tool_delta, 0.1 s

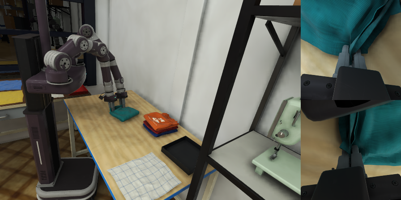R -234 683 1254, 18 98 -7, 89 -19 -40, 8. L -161 693 1349, 22 95 -22, -91 28 31, 12. Base. Camera 711, 5 41 91, 99 -11 0

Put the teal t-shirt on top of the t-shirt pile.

R500500500500500500499 L499499502500500500496 B500500500
